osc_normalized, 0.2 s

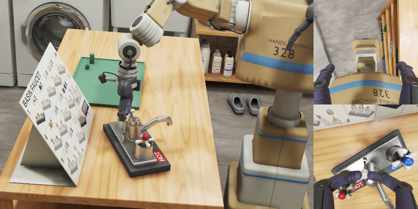R 434 -550 985, 1 0 -100, -100 7 -1, 9, tips 0 -15 130, 0 10 130. L 284 -8 1226, 0 0 -100, 0 -100 0, 126, tips 0 75 146, 0 -74 147. Base. Camera 1808 -321 1810, -87 -9 -48, -14 99 8

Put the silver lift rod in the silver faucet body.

[0.000, 0.000, 0.003, 0.001, 0.001, 0.014, 1.00, 0.000, -0.037, 0.017, 0.000, 0.048, 0.033, 0.000, 0.000, 0.000, 0.000, 0.000, 0.000, -1.00, 0.000, 0.000, 0.000, 0.000, 0.000, 0.000, 0.000, 0.000, 0.000]
